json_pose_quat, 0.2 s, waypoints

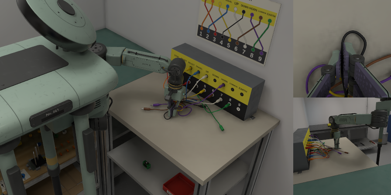R 667 -19 24, 0 0 -100, -30 95 -1, 3. Base. Camera -312 -833 997, 57 58 -58, 73 -68 3
{"arm": {"position": [0.667, -0.019, 0.024], "rotation": [0.002, -0.151, 0.988, -0.002], "gripper": 0.003}, "base": [0.000, 0.000, 0.000]}

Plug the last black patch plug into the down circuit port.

{"arm": {"position": [0.654, -0.018, 0.027], "rotation": [0.001, 0.040, 0.999, -0.003], "gripper": 0.000}}
